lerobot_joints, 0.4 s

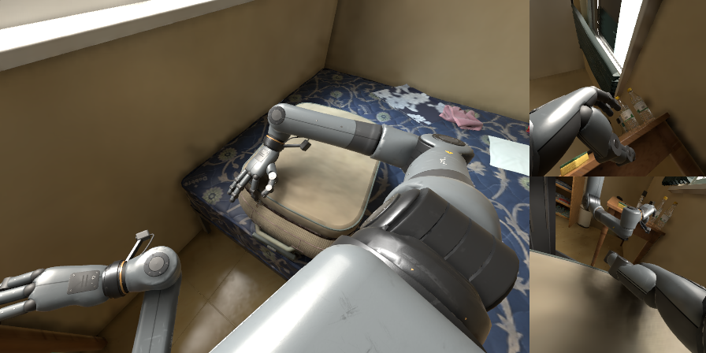R joints 9 73 -16 112 112 -79 -60, 415 -283 200, -19 5 -98, 3 100 5, 17, tips 76 85 67, 27 84 125, 6 153 101, -22 144 97. L joints -6 6 -35 104 -100 -103 85, 427 243 296, 32 83 -45, -10 -45 -89, 73, tips 17 -2 123, 28 -91 125, 6 -91 125, -17 -91 121. Torso joints 472. Base. Head -38 50. Camera 111 -47 722, 51 -40 -76, -62 -79 0
{"right_j1.pos": 9.2, "right_j2.pos": 72.8, "right_j3.pos": -15.9, "right_j4.pos": 112.3, "right_j5.pos": 111.6, "right_j6.pos": -79.2, "right_j7.pos": -60.0, "right_grip.pos": 17, "right_thumb_x.pos": 76.0, "right_thumb_y.pos": 85.4, "right_thumb_z.pos": 67.3, "right_index_x.pos": 27.0, "right_index_y.pos": 84.3, "right_index_z.pos": 125.2, "right_middle_x.pos": 5.6, "right_middle_y.pos": 152.9, "right_middle_z.pos": 101.4, "right_ring_x.pos": -21.9, "right_ring_y.pos": 144.4, "right_ring_z.pos": 96.7, "left_j1.pos": -5.7, "left_j2.pos": 5.7, "left_j3.pos": -34.6, "left_j4.pos": 103.7, "left_j5.pos": -100.2, "left_j6.pos": -103.5, "left_j7.pos": 85.1, "left_grip.pos": 76, "left_thumb_x.pos": 17.3, "left_thumb_y.pos": -2.0, "left_thumb_z.pos": 123.0, "left_index_x.pos": 27.6, "left_index_y.pos": -91.2, "left_index_z.pos": 124.9, "left_middle_x.pos": 5.6, "left_middle_y.pos": -91.4, "left_middle_z.pos": 124.6, "left_ring_x.pos": -16.6, "left_ring_y.pos": -91.2, "left_ring_z.pos": 121.1, "t1.pos": 471.9, "forward.pos": 0.0, "left.pos": 0.0, "turn_left.pos": 0.0, "pan.pos": -38.1, "tilt.pos": 49.9}

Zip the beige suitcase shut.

{"right_j1.pos": -13.1, "right_j2.pos": 83.9, "right_j3.pos": -1.8, "right_j4.pos": 123.0, "right_j5.pos": 118.6, "right_j6.pos": -71.9, "right_j7.pos": -65.9, "right_grip.pos": 1, "right_thumb_x.pos": 75.9, "right_thumb_y.pos": 85.5, "right_thumb_z.pos": 67.3, "right_index_x.pos": 26.0, "right_index_y.pos": 71.3, "right_index_z.pos": 124.2, "right_middle_x.pos": 5.6, "right_middle_y.pos": 152.3, "right_middle_z.pos": 101.7, "right_ring_x.pos": -21.6, "right_ring_y.pos": 144.4, "right_ring_z.pos": 96.7, "left_j1.pos": -5.6, "left_j2.pos": 5.7, "left_j3.pos": -34.7, "left_j4.pos": 103.7, "left_j5.pos": -100.3, "left_j6.pos": -103.5, "left_j7.pos": 85.0, "left_grip.pos": 76, "left_thumb_x.pos": 17.4, "left_thumb_y.pos": -1.9, "left_thumb_z.pos": 123.0, "left_index_x.pos": 27.9, "left_index_y.pos": -91.3, "left_index_z.pos": 124.2, "left_middle_x.pos": 5.6, "left_middle_y.pos": -91.5, "left_middle_z.pos": 124.6, "left_ring_x.pos": -16.8, "left_ring_y.pos": -91.0, "left_ring_z.pos": 121.1, "t1.pos": 471.5, "forward.pos": 0.0, "left.pos": 0.0, "turn_left.pos": 0.0, "pan.pos": -38.0, "tilt.pos": 49.9}
